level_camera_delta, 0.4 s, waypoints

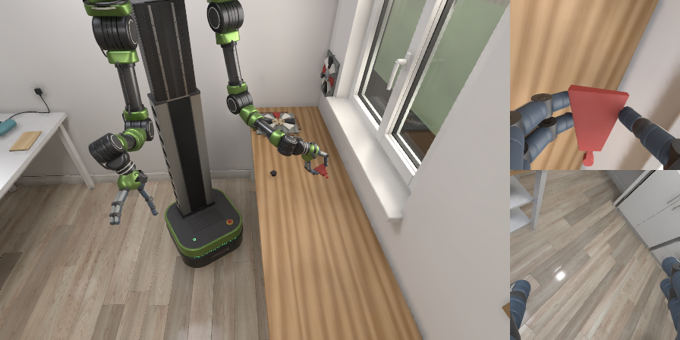R -382 737 578, 16 71 -69, -53 -53 -66, 126, tips 0 -75 146, 12 74 147, -12 74 147. L 331 907 1013, 54 84 0, 80 -51 31, 43, tips 0 32 145, 12 -30 147, -12 -26 146. Base. Camera 1092, 1 67 74, 100 -1 0

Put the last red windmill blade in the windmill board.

R500500500500500500500t500500500i500500500m500500500 L466543636462433481486t500492498i500506498m500506498 B500500500
